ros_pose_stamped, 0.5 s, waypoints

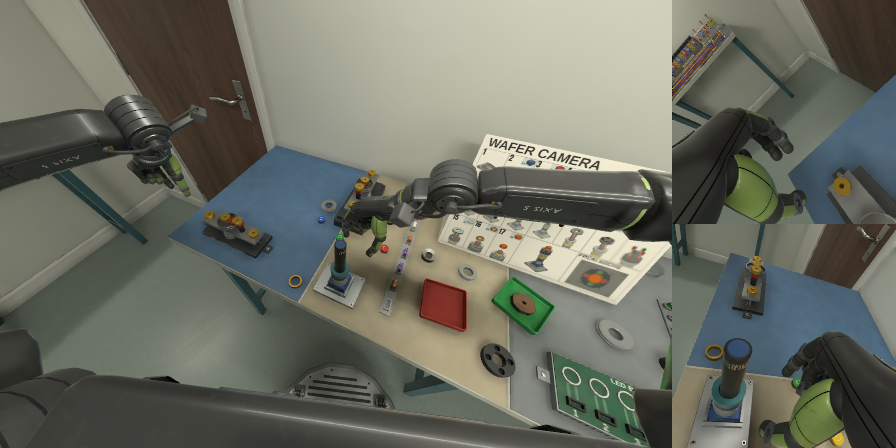R 387 -11 138, -21 19 -96, 63 77 2, 34, tips 15 13 124, 15 81 125, 6 44 74, -10 41 65, -22 40 59. L 482 439 174, 0 0 -100, -51 -86 0, 41, tips 15 -19 124, 24 -74 125, 6 -75 125, -10 -40 66, -22 -39 60. Base. Head 6 50. Camera 99 9 544, 63 6 -77, 10 -99 0
right_pose: {position: {x: 0.3869, y: -0.0113, z: 0.1380}, orientation: {x: -0.332, y: -0.932, z: -0.057, w: 0.133}}
right_gripper: {position: 0.0345}
right_thumb: {thumb_x: 0.0150, thumb_y: 0.0127, thumb_z: 0.1244}
right_index: {index_x: 0.0147, index_y: 0.0808, index_z: 0.1252}
right_middle: {middle_x: 0.0061, middle_y: 0.0436, middle_z: 0.0742}
right_ring: {ring_x: -0.0100, ring_y: 0.0408, ring_z: 0.0651}
right_little: {little_x: -0.0220, little_y: 0.0397, little_z: 0.0588}
left_pose: {position: {x: 0.4825, y: 0.4392, z: 0.1742}, orientation: {x: -0.965, y: 0.263, z: 0.003, w: 0.001}}
left_gripper: {position: 0.0408}
left_thumb: {thumb_x: 0.0153, thumb_y: -0.0188, thumb_z: 0.1244}
left_index: {index_x: 0.0237, index_y: -0.0744, index_z: 0.1250}
left_middle: {middle_x: 0.0062, middle_y: -0.0749, middle_z: 0.1252}
left_ring: {ring_x: -0.0098, ring_y: -0.0400, ring_z: 0.0657}
left_little: {little_x: -0.0216, little_y: -0.0389, little_z: 0.0595}
base: {forward: 0.0000, left: 0.0000, turn_left: 0.000}
head: {pan: 0.101, tilt: 0.880}

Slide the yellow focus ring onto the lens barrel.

right_pose: {position: {x: 0.4852, y: -0.0942, z: 0.0900}, orientation: {x: -0.507, y: -0.858, z: -0.047, w: 0.068}}
right_gripper: {position: 0.0400}
right_thumb: {thumb_x: 0.0150, thumb_y: 0.0087, thumb_z: 0.1244}
right_index: {index_x: 0.0147, index_y: 0.0848, index_z: 0.1252}
right_middle: {middle_x: 0.0061, middle_y: 0.0437, middle_z: 0.0737}
right_ring: {ring_x: -0.0100, ring_y: 0.0398, ring_z: 0.0659}
right_little: {little_x: -0.0208, little_y: 0.0387, little_z: 0.0599}
left_pose: {position: {x: 0.4823, y: 0.4385, z: 0.1745}, orientation: {x: -0.965, y: 0.263, z: 0.003, w: 0.002}}
left_gripper: {position: 0.0405}
left_thumb: {thumb_x: 0.0152, thumb_y: -0.0191, thumb_z: 0.1244}
left_index: {index_x: 0.0238, index_y: -0.0749, index_z: 0.1245}
left_middle: {middle_x: 0.0060, middle_y: -0.0756, middle_z: 0.1258}
left_ring: {ring_x: -0.0098, ring_y: -0.0400, ring_z: 0.0658}
left_little: {little_x: -0.0212, little_y: -0.0396, little_z: 0.0589}
base: {forward: 0.0000, left: -0.0001, turn_left: 0.000}
